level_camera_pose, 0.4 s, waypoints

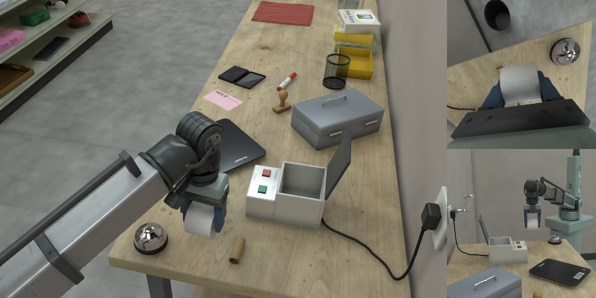R -43 647 582, 0 100 0, -94 0 35, 61. Camera 760, 0 62 78, 100 0 0
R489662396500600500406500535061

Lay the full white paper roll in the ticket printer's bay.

R495650399500600500422500563055
